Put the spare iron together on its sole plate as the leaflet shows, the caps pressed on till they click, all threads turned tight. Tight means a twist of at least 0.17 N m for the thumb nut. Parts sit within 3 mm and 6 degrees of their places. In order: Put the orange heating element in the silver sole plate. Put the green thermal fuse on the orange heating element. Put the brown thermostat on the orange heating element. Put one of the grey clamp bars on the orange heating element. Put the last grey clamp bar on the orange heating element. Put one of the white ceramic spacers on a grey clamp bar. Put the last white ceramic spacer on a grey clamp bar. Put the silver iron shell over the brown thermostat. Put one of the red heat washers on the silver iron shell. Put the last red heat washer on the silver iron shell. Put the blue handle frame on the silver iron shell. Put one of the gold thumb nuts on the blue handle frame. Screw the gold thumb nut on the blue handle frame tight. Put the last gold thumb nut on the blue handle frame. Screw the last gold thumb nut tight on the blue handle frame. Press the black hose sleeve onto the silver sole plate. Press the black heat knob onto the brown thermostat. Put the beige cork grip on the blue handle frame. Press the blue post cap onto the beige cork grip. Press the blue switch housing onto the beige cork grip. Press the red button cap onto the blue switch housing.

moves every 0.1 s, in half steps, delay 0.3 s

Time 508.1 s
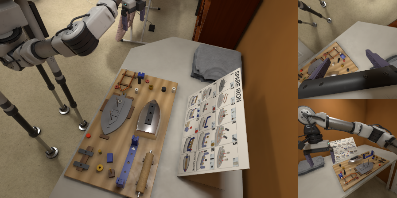C553 R488625454500600499562500578110e448594378

hold
R500494500
R500480500e500482500
R500462500e500464500
R500450500e500452500
R500450500e499452502
R500456500e500454500
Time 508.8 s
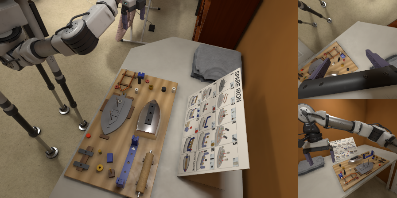C553 R488622454500600499562501578110e448593378

R500470500e502464497
Re502482497
hold
hold
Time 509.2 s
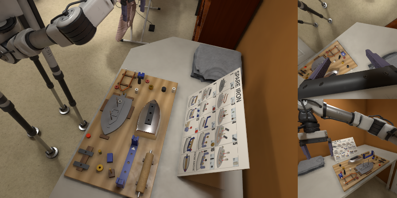C553 R488612454500600499562500578110e448583378

hold
hold
B501499502
B505494510
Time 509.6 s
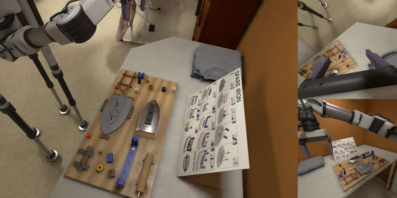C553 R488612454500600499562501578110e448581377

B512487523
B520478539
B527471552
B533466562
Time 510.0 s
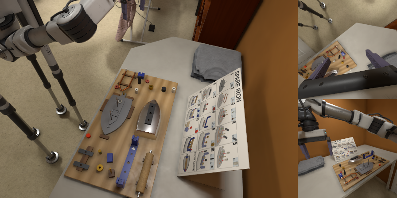C553 R488612455500600499561501579110e449581378

B536463567
B537462569
B535464567
B532467561
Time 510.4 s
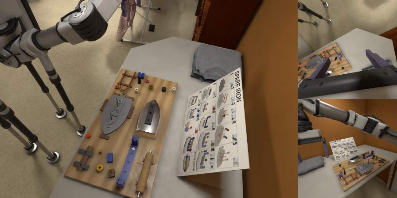C553 R484612463500600499548501587110e457581381

B527472551
B520479539
B512487524
hold
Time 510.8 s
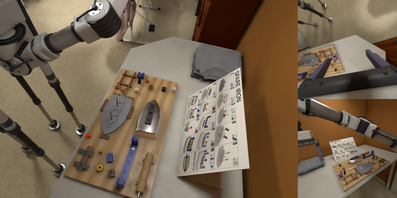C553 R479612472500600499532501595110e467581387

hold
hold
hold
hold
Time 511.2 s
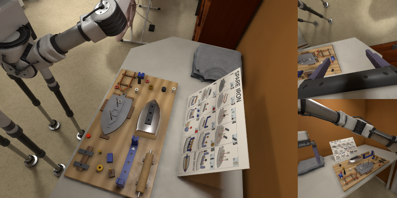C553 R477612475500600499526501597110e471581389

hold
R499502482
R497506460500498500500
R497510428500496500500
R494512405500494500500
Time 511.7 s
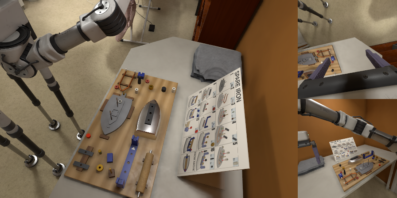C553 R477612475500600499526501597110e471581389

R494514391500494500500
R494516385500494500500
R494516385499494502500
R492516384499494502500
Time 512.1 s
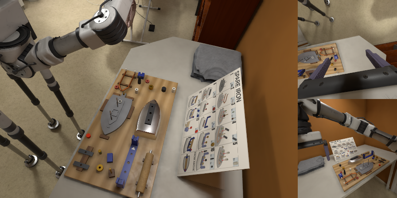C553 R476614462501600500524500597110e473582376

R494514385499494502500
R495516384500494500500e458504383
R494516385500494500500e446500385
R492516384499494502500e444512391
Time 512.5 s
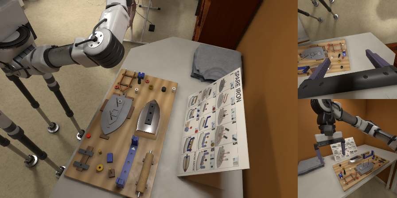C553 R475617439501600500519500598110e472586353

R492516384499494502500e432510394
R495516384499494502500e422506397
R492514384498494499500e409498402
R491514386500494500500e407508410
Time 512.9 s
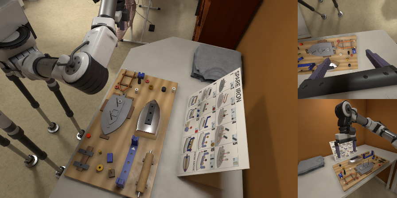C553 R473620416501600500515500599110e462589330

R494516385499494502500e397504418
R495516386499494502500e390500427
R494516391497494500500e393500440
R493514400498494499500e399502452
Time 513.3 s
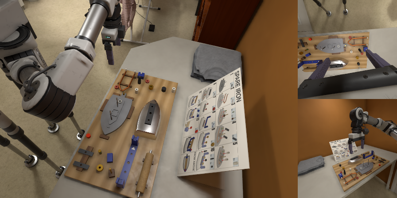C553 R471623392501600500511500599110e444590309

R495510424500496500500e418496469
R497506448e445494484
R499502474
hold
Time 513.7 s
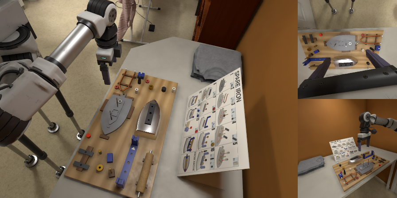C553 R470627370500600500506500600110e422591296

hold
hold
hold
R503498510500510500462
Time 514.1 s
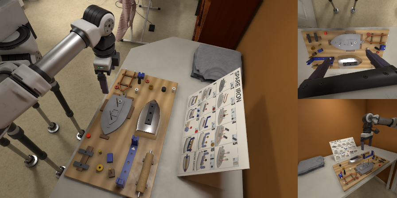C553 R470627363500600500506500600110e415590294

R505500524500522500500
R509512542500540500500
R511526556500556500500
R512540564500566500500e550480527
R514546568502570501500e568508526
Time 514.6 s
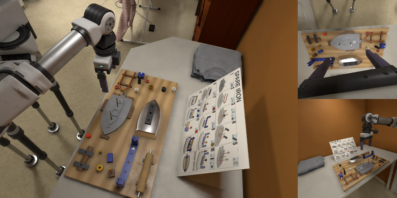C553 R470627365500600500513500599110e416588295

R516552569503570500500e575522526
R515554566500570500500e577528530
R514556568500570500500e574520535
R514560568500570500500e574528538
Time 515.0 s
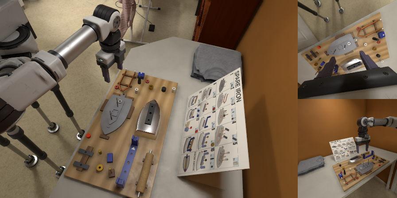C553 R473634377500600500553501585072e426584301

R514562568501570498500e568518543
R514564568501570498500e561506548
R514568568501570498500
R512572567500570500500
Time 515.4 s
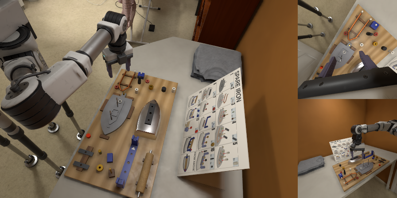C553 R476646391499600499587501549072e441589308

R513576560500564500500
R512572551501554498500
R508560533503536500500
R504540518503520500500
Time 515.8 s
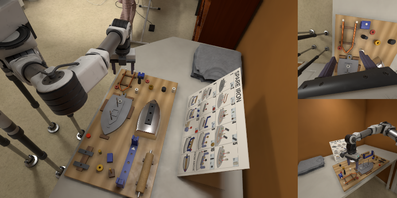C553 R478660405499600499600501502072e454589319

R502520507
R500506503
hold
hold
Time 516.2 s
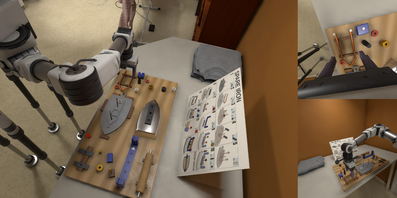C553 R480672412499600500597501474072e461592326

hold
R498510499
R498522499
R498536499
R498542499
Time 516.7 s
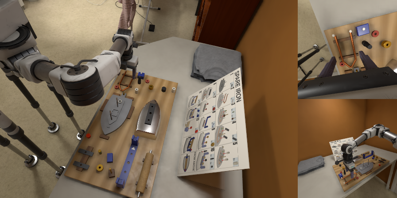C553 R480673413500600500596500474072e462593327

R498538499
R500526500
hold
R500504500
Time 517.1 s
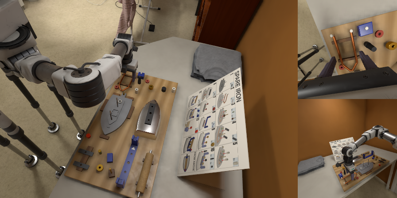C553 R480680412499600500596501474072e463596327

R500500500
hold
R500500500498500499477
hold
R500500500500500500500
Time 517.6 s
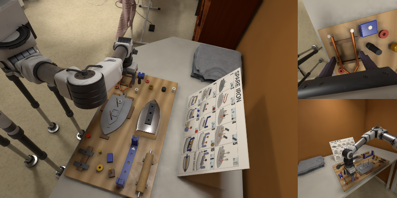C553 R480683412499600500596501474072e464597327

hold
hold
hold
hold
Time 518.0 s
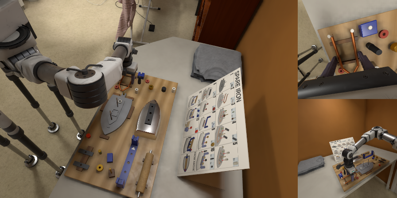C553 R480683412500600500596500474059e464597328

hold
R500482500
R501462496
R497436480
R493420462e457468460
R489418442e447494438
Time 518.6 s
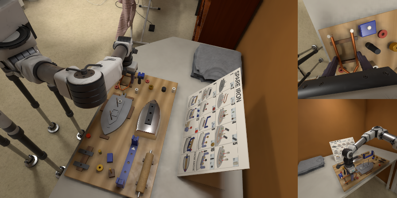C553 R480681412500600500596500474059e464597327

R486428425e437506428
R486442409e423502422
R483454402
R484466398
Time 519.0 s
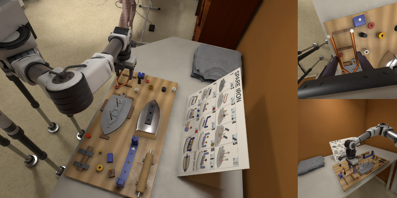C553 R478666404500600500596500474059e456592320

R484476395
R483488392
R482502394
R484530408
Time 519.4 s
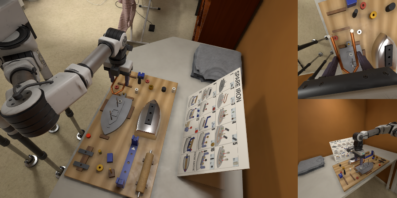C553 R475657384500600500596500474059e438592304

R490556427
R494578458
R498586483498500499500
R500572500
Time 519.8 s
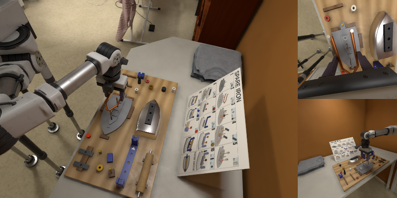C553 R471660364500600501596501474059e418596293

R500548503
R500522500
hold
R500500500
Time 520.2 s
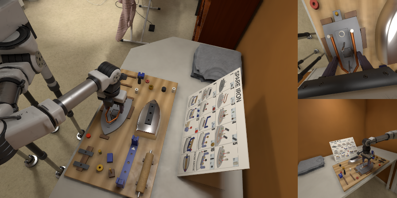C553 R471675361500600500597500474059e415604290

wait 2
R500500500
R500502500
R500506500
R499510502
R499510502
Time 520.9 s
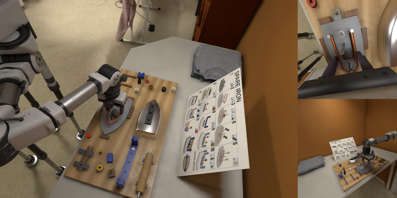C553 R471677361500600500597500474059e415605290

R499510502
R500512500
R500512500
R500512500
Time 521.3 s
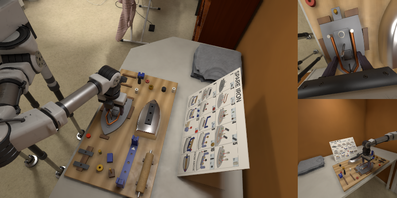C553 R471679361500600500597500474059e416606290

R500512500
R500510500
R500506500
R500500500
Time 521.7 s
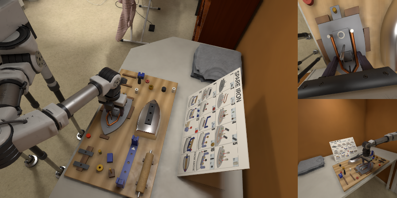C553 R471681361500600500597500474059e416607290

hold
hold
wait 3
R500500500500500500510
R500500500500500500509
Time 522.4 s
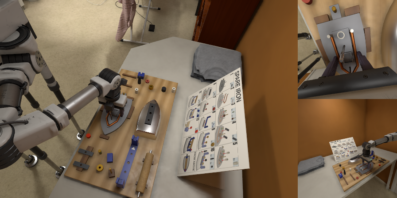C553 R471682361500600500597500474059e416608290

hold
hold
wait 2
R500494500
R498478499
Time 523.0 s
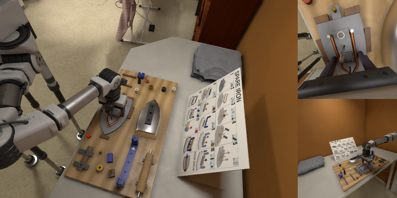C553 R471682361500600500597500474068e416608290

R498456499
R498426493
R496406485499500502460
R494398468499500502460
R490408450500500500460
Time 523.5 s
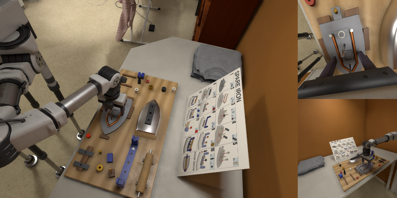C553 R470678361500600500597500474068e415606290

R484432425500500500460
R481462406500500500471
R479496394
R480524393
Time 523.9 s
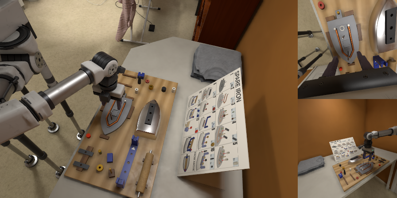C553 R469658355500600499596500474051e406597290

R480546397499500502500
R481556406
R484562415
R487562430
